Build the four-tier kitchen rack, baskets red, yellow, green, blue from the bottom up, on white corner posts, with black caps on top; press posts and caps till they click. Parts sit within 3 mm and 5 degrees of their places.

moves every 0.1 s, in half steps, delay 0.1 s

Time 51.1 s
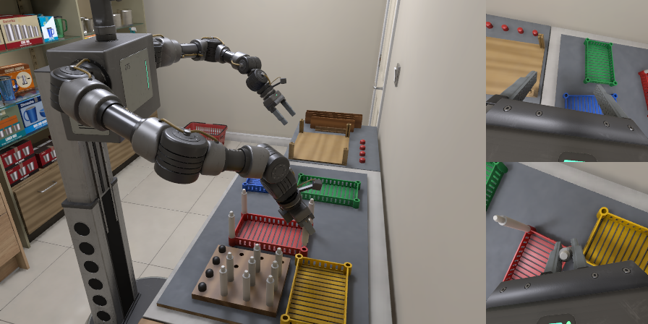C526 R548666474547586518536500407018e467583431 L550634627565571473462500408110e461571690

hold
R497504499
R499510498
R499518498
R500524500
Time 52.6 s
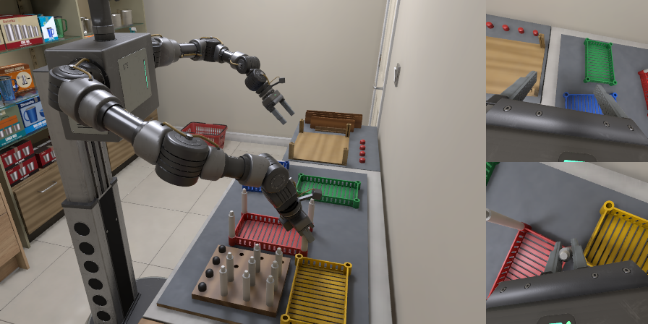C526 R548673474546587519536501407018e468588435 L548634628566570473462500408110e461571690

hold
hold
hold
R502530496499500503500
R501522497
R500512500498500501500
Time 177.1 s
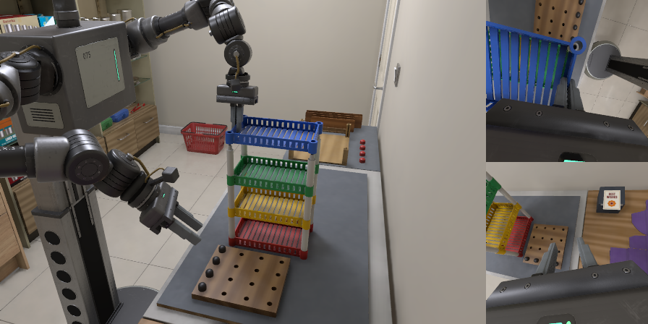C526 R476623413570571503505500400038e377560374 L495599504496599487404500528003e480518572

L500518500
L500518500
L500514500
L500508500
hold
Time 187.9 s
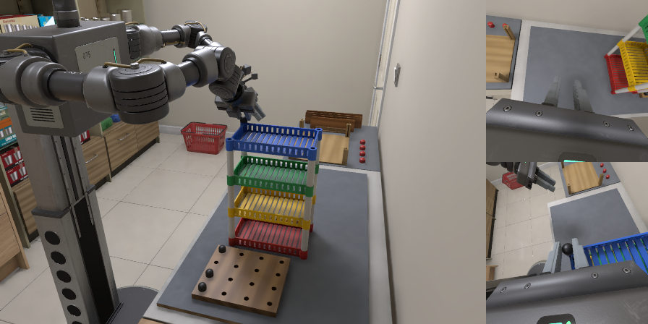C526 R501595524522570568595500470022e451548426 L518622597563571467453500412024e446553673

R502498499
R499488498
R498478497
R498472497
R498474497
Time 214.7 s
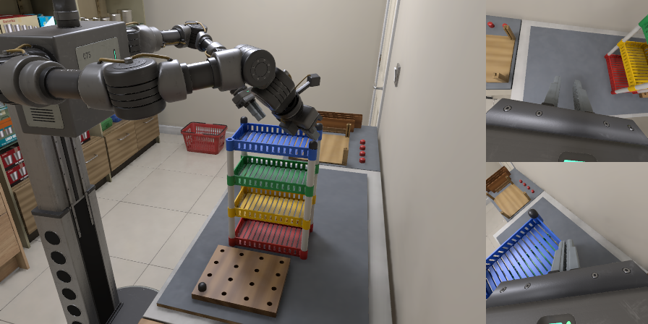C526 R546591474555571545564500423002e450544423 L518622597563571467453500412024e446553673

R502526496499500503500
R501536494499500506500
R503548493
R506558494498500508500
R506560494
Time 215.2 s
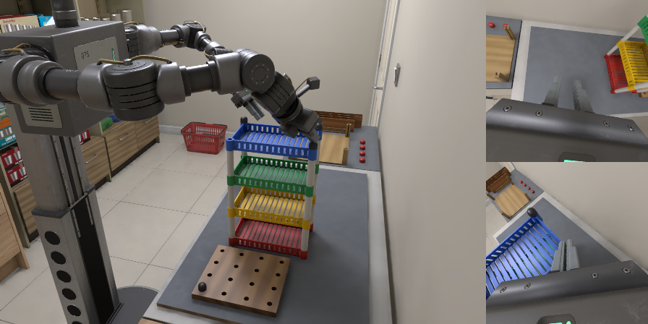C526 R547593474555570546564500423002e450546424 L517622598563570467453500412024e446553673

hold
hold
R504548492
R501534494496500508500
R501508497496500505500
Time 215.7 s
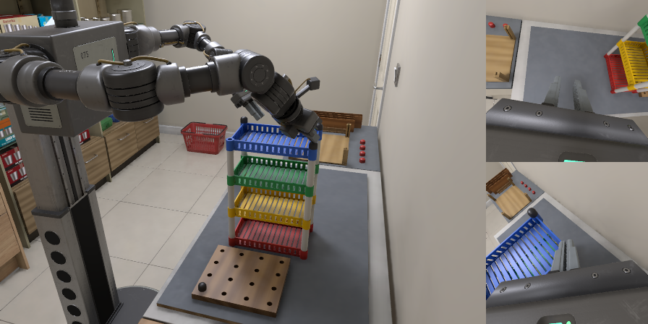C526 R546593474555570546564501423002e450546424 L517622598563571467453500412024e446553673

R501484497497500502536
R500472486498502501500
R495470472498506501500
R483488461498508501500
R474512457500508500500
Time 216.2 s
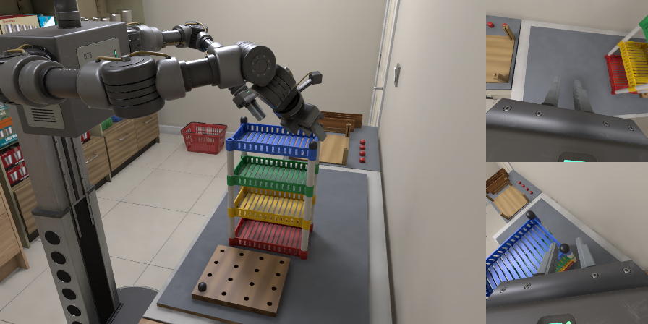C526 R546588470555571544562500421038e449543422 L518623597562571467453500412024e446553673

R460542455500510500500
R448566458500516500500
R438576462500524500500
R433578468502530499500
R428578471500530500500
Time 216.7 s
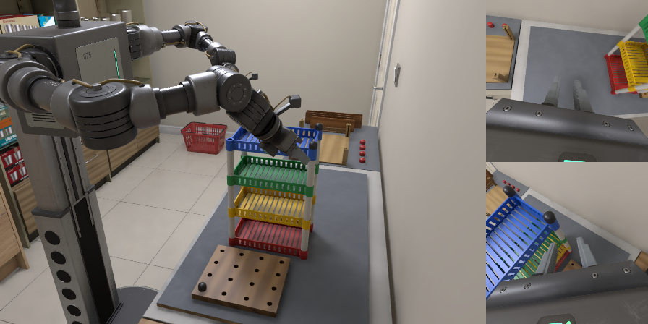C526 R534602459562571535549500413038e439552407 L518622597562571467453500412024e446553674

R428578476500530500500
R431580476500528500500
R430584475500528500500
R430582475500528500500e456544474
R428580476501528502500e458540477
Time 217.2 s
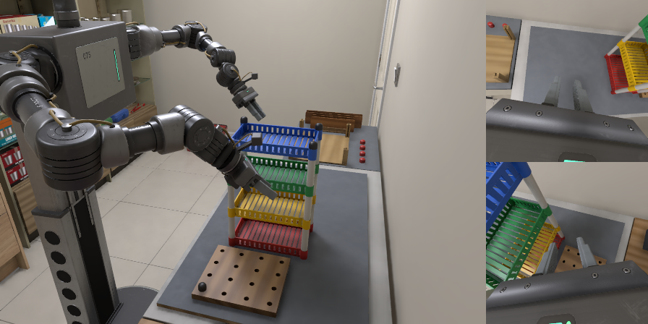C526 R516623452569571517525499403038e426566396 L518622597562571467453500412024e446553674

R428580476501526502500
R428580476500526500500
R428582476500528500500
R427582474500526500500
R427582477500526500500
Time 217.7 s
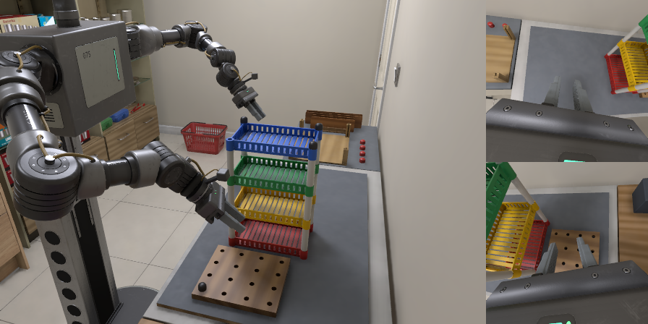C526 R497643446571571500500500400038e415578391 L518622597563571467453500412024e446553673

R426580475500524500500
R427580477500524500500e455544497
R427582477500522500500e458540499
R433574480499520498500
R442564481499516498500
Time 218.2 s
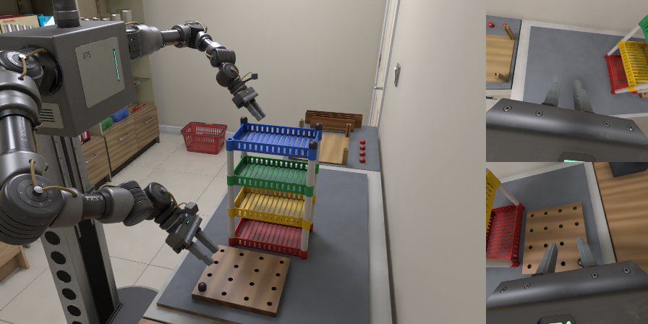C526 R478664440569571486480500402038e402590390 L518622597563571467453500412024e446553673

R457548486500512500500
R474530491500508500500
R489512495
hold
hold
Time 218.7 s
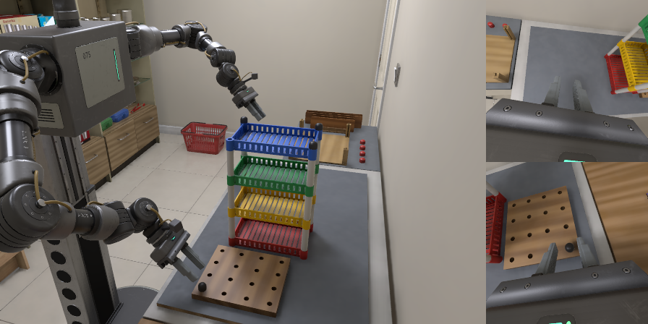C526 R470673437568571480472500404038e398596391 L518622597563571467453500412024e446553673

hold
R504508499
R508520497
R512536497
R514546496
R511540498
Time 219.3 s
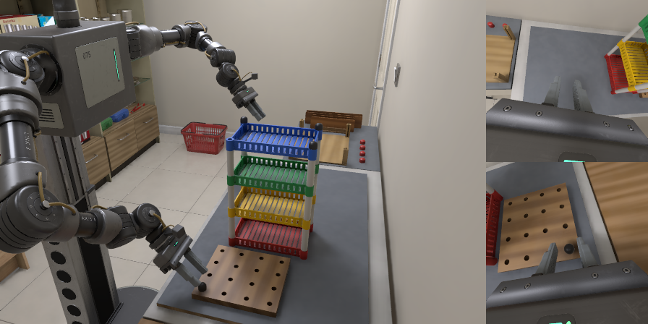C526 R472678436568571480472500404038e399597392 L518622597563571467453500412024e446553673

R504530499
hold
R500504500
hold
R499500498500500500462
hold
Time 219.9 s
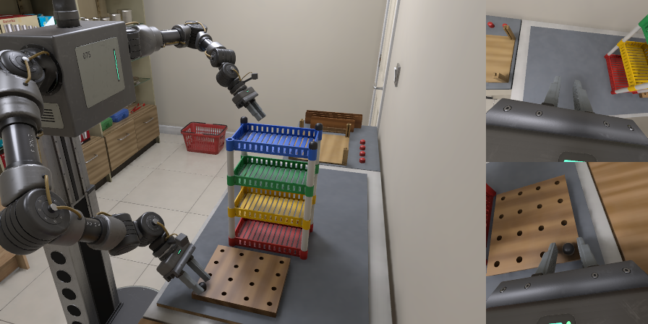C526 R473683436568571480472500404038e400601395 L518622597563571467453500412024e446553673

R500500500
hold
hold
hold
R500492500
R500480500
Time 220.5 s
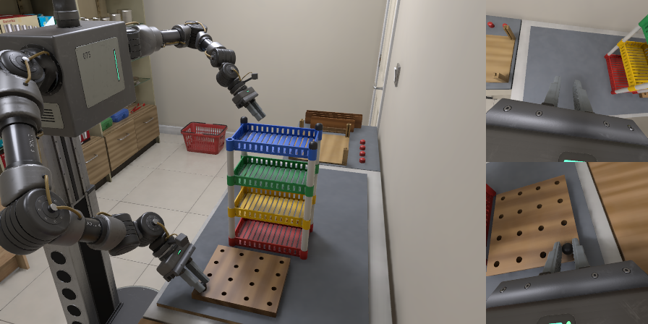C526 R473683436568571480472500404021e400601395 L518622597563571467453500412024e446553673

R500462500
R500440500
R499420498
R500406500
R500406500e491456472
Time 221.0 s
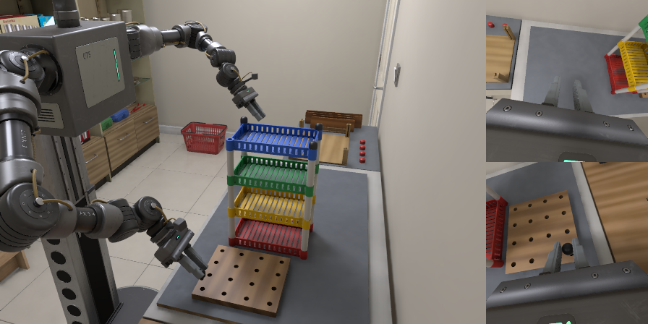C526 R473669436568571480472500404021e399595391 L518622597563571467453500412024e446553673

R500420500
R501432502
R499436503e525478498
R501440504e555470507
R503442505e582460518
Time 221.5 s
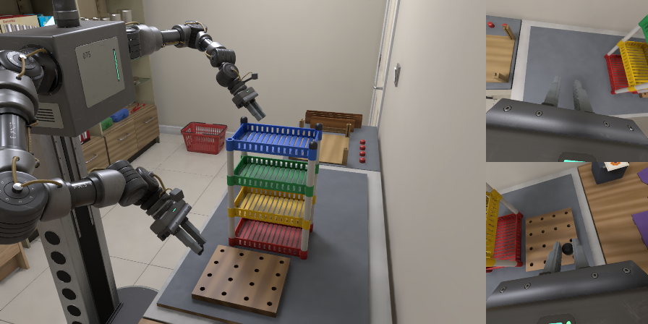C526 R473649437568570480472500404021e399587387 L518622597563571467453500412024e446553673

R504448507501502502500e595450528
R508442509501500502500e600430531
R516428523498492501500e602400533
R520412540497482502500e588378530
R522414558497472502500e557380520
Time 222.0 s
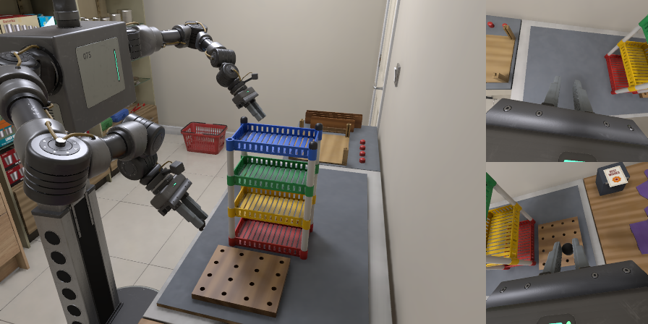C526 R475632441570570484477501403021e420571392 L518622597563571467453500412024e446553673

R525422570499464503500e522396507
R527430576501460502500e504420499
R525436577503460501500
R525438577502460499500
R527438576500460500500
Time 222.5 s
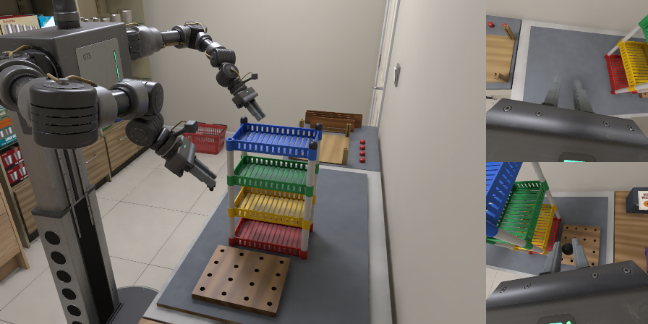C526 R482613459570571505508500400021e428548395 L518622597563571467453500412024e446553674

R527438576500460500500
R525436577500460500500
R525436577502460499500
R525434577502462499500
R522438572500466500500
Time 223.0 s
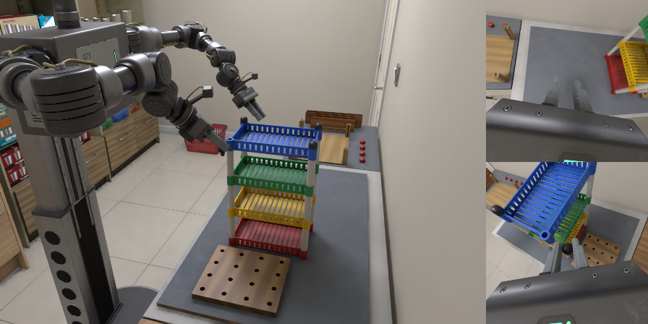C526 R488597478564571529542500409021e430542398 L518622597563571467453500412024e446553674

R520448562500472500500
R515472543501482502500
R508490523
R503500508502498499500
hold
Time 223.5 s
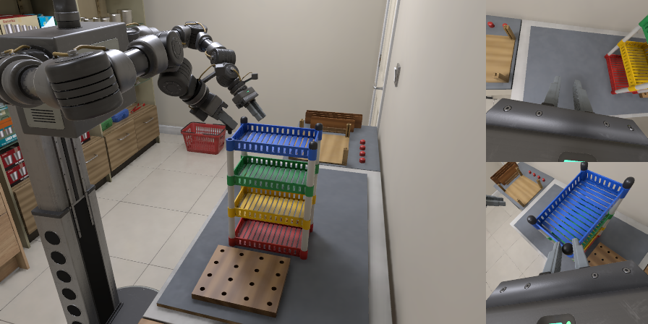C526 R492589490558571540557500418021e435538403 L518623598563571467453500412024e446553674

hold
hold
hold
R498504501498500501500
R499510498
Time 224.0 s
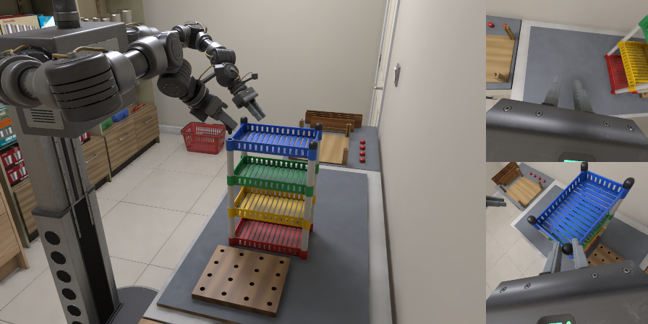C526 R492589490558570540557500418021e435538403 L518622597563571467453500412024e446553674

R499518498
R499524498
R499526498
R499524498
R500520500
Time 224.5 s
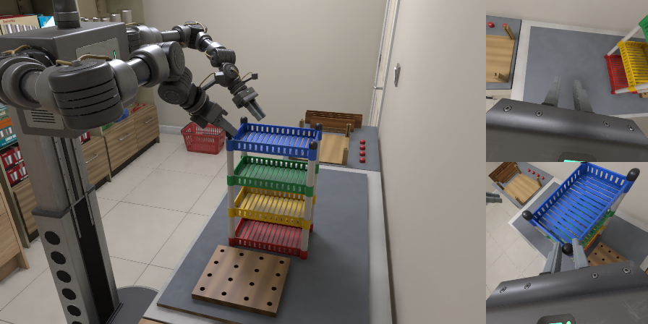C526 R492594490558571540557500418021e435541403 L518622597563571467453500412024e446553674

R500514500
R500506500
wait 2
R500508500499500503510
R500508500499500503505
hold
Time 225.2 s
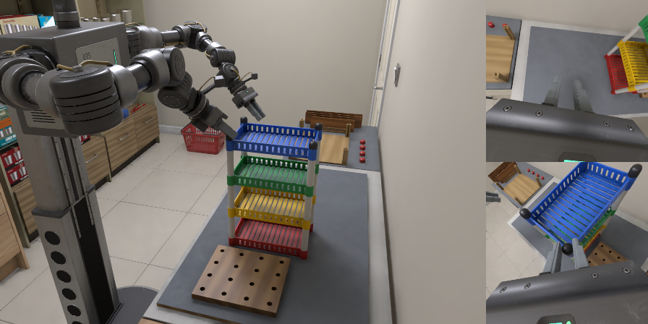C526 R492596490558571540557500418021e435544403 L518622597563571467453500412024e446553674

hold
hold
hold
R497496499
R497488499
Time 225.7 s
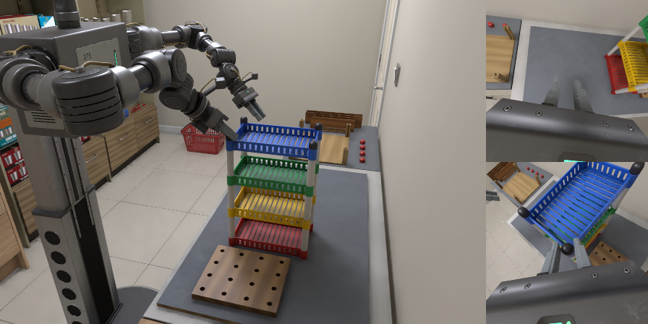C526 R492597490558571540557500418026e435544403 L518623597563571467453500412024e446553674

R498478497
R498472497
R496474498
R494484499
R497494499
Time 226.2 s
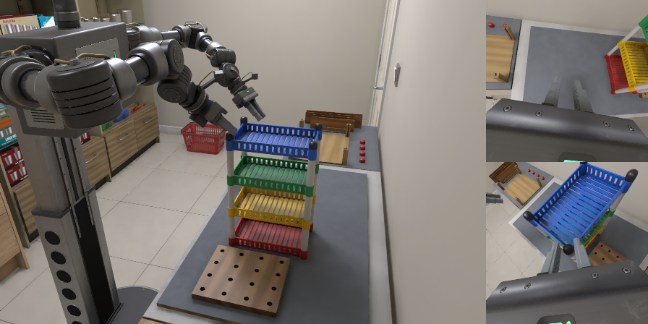C526 R491592489558571540557500418026e434540403 L518622597563571467453500412024e446553674

hold
R502502499499500498480
hold
R500500500
hold
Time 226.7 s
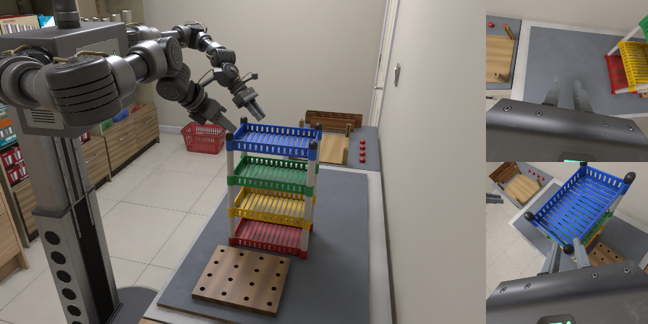C526 R491591489558571540557499418020e434540403 L518622597563571467453500412024e446553674

hold
hold
hold
R500508500
R500516500501500502500
R502524499
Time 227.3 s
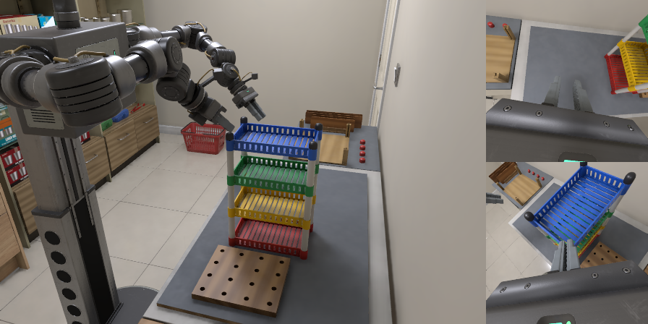C526 R491592489558571540557499418003e434540403 L518622597563571467453500412024e446553674

R502532496501500504500
R504542495
R507550496497500507500
hold
R506552494495498511500
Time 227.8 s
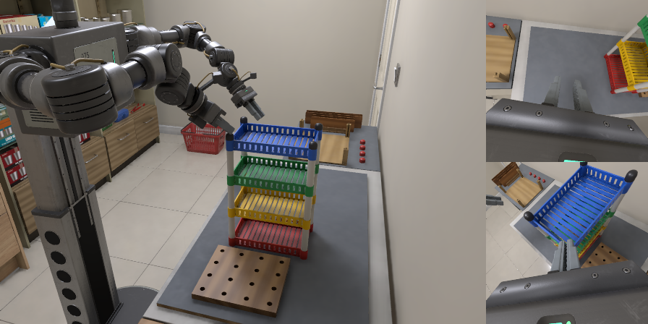C526 R491593490559569541556501417003e434544402 L517622598563571467453500412024e446553674

hold
hold
hold
R501540494494500509500
R501526497
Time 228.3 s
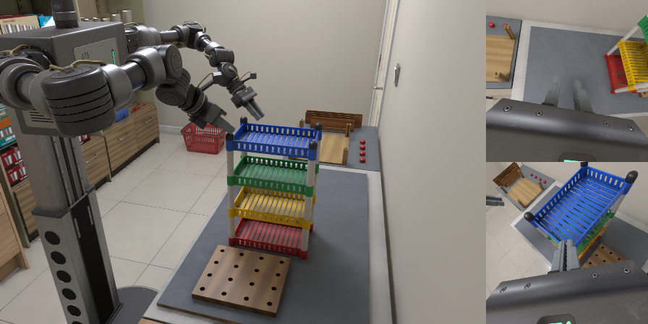C526 R492593490559569542557501418003e433544401 L517622598563571467453500412024e446553674

R502504499494500506500
R502484499e506466508
R501478502498500501500e499446506
Re493428507
Re491428511
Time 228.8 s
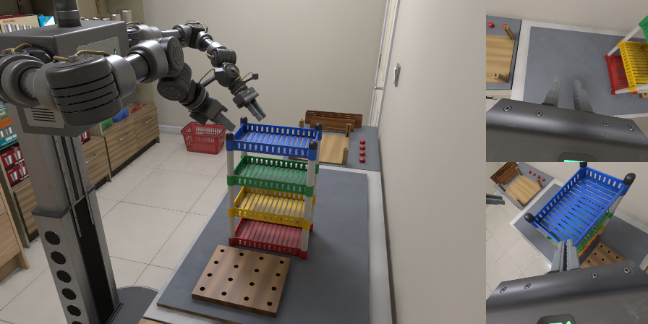C526 R492590489558571540557500418003e434538402 L519622597562571467453500412024e446552673

Re489428512
Re490434514
Re492434520
Re492434524
Re492434527
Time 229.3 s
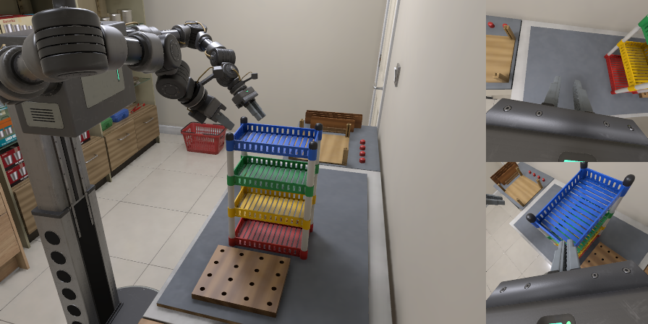C526 R491590490558571540557500418003e431520406 L518622597563571467453500412024e446553674

Re492438532
R496498501500500500535e492438534
R483492497e486444529
R467486493e478460507
R440490490e471476488
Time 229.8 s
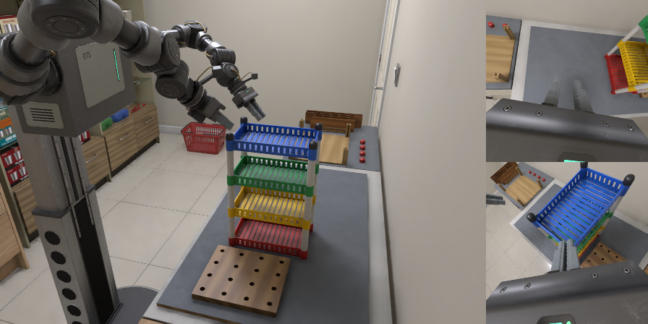C526 R490589489558571540557500418004e429504414 L518622597563571467453500412024e446553673

R416496486
R410500488
R418502490e472480487
R439506495499496506500e476448526
R462504494498498508500e477420559
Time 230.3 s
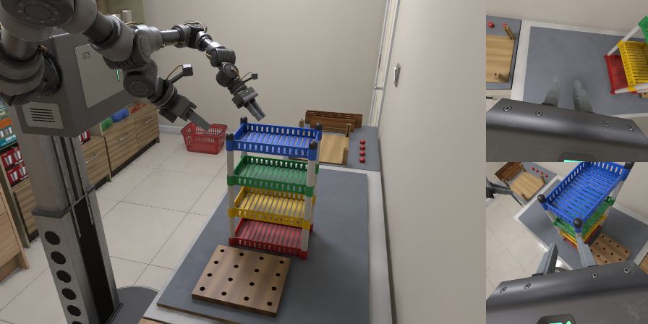C526 R471588486558570540557500418038e421499410 L518622597563571467453500412024e446553673

R485500496e484438552
Re491474523
R499500498
hold
hold
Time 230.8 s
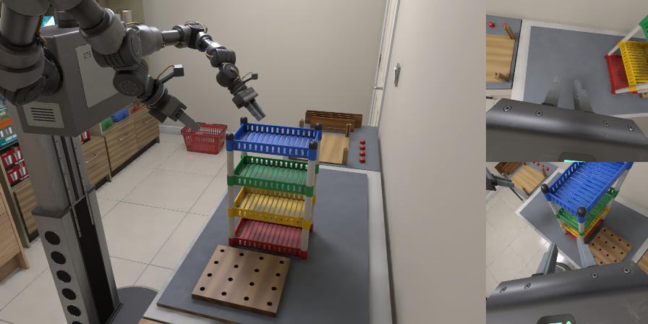C526 R466588486556573540557501418038e418487418 L518623598563571467453500411024e446553674

hold
hold
hold
R500500500
hold
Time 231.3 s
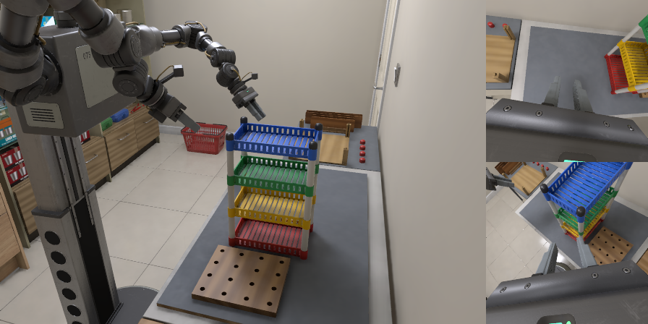C526 R466588486555573540557501418038e418487418 L518622597563571467453500412024e446553673

hold
hold
hold
hold
hold
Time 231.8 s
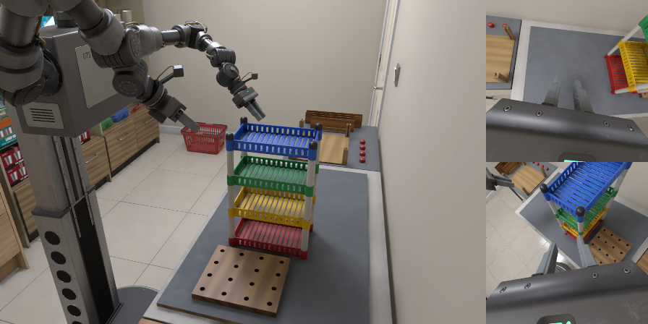C526 R466588485555573540557502418038e417487418 L518622597563571467453500412024e446553673

hold
hold
hold
hold
hold
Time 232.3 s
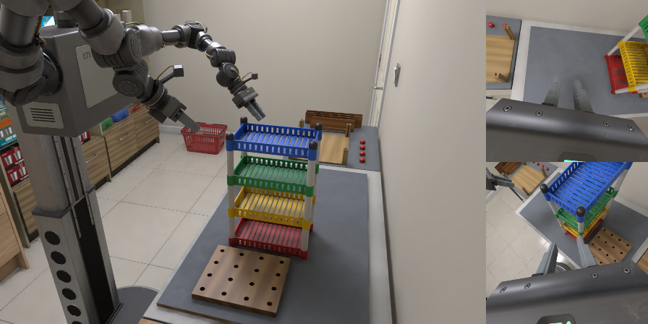C526 R466588485555573540557502418038e417487418 L518622597563571467453500412024e446553673

done
